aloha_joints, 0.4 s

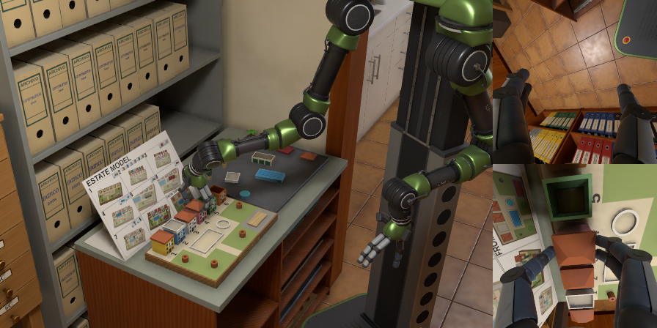R joints 12 13 71 -34 -60 -122, 557 -381 877, -2 0 -100, -50 86 1, 55, tips 0 -36 145, 12 36 147, -12 36 147. L joints -3 -41 125 0 -99 3, 236 216 922, 43 0 -90, -90 1 -43, 126, tips 0 75 145, 12 -74 147, -12 -74 147. Torso joints 792. Base. Camera 1261 1211 2095, -42 -74 -52, -87 49 0
[-0.047, -0.708, 2.184, 0.007, -1.725, 0.044, 1.00, 0.000, 0.075, 0.145, 0.012, -0.074, 0.147, -0.012, -0.074, 0.147, 0.217, 0.222, 1.238, -0.585, -1.039, -2.129, 0.44, 0.000, -0.036, 0.145, 0.012, 0.036, 0.147, -0.012, 0.036, 0.147, 0.792, 0.000, 0.000, 0.000]

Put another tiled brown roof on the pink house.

[-0.048, -0.707, 2.183, 0.007, -1.726, 0.045, 1.00, 0.000, 0.075, 0.145, 0.012, -0.074, 0.147, -0.012, -0.074, 0.147, 0.217, 0.227, 1.213, -0.592, -1.022, -2.116, 0.33, 0.000, -0.035, 0.145, 0.012, 0.035, 0.147, -0.012, 0.035, 0.146, 0.792, 0.000, 0.000, 0.000]
